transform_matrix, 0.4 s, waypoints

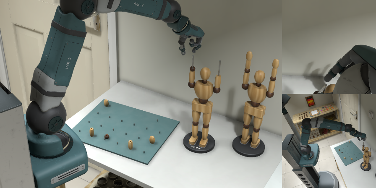R 662 51 412, 8 22 -97, 97 -25 2, 16, tips 15 24 124, 15 66 126, 7 44 65. Camera -395 -1052 1194, 51 67 -54, 80 -60 0
matrix: 0.237 0.968 0.082 0.662 0.943 -0.249 0.222 0.051 0.235 0.024 -0.972 0.412; gripper: 0.016; thumb: 0.015 0.024 0.124; index: 0.015 0.066 0.126; middle: 0.007 0.044 0.065

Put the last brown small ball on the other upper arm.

matrix: -0.026 0.997 0.075 0.614 0.996 0.019 0.090 0.089 0.088 0.077 -0.993 0.400; gripper: 0.021; thumb: 0.015 0.022 0.125; index: 0.015 0.072 0.126; middle: 0.006 0.043 0.074
